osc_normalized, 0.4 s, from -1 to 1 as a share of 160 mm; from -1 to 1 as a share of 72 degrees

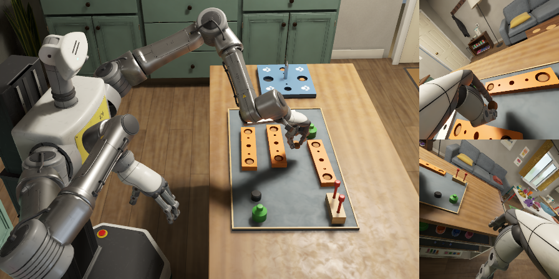R 378 -219 195, 0 0 -100, 98 -21 0, 104, tips 9 -10 133, 25 112 135, 7 113 135, -11 113 131. L 731 255 74, 3 3 -100, -72 -69 -4, 9, tips 16 -32 134, 17 -67 135, 7 -48 69, -11 -46 61. Base. Camera 699 -944 1052, -17 75 -63, 98 21 -2

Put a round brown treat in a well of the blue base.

[0.000, 0.004, 0.001, 0.000, 0.000, 0.000, -1.00, 0.000, 0.000, 0.000, 0.000, 0.000, 0.000, 0.000, 0.000, 0.000, 0.000, 0.000, 0.000, -0.079, 0.593, 0.001, 0.000, 0.003, 0.023, 1.00, 0.000, 0.000, 0.000, 0.000, 0.000, 0.000, 0.001, -0.006, -0.003, 0.000, -0.010, -0.008, 0.000, 0.000, 0.000]
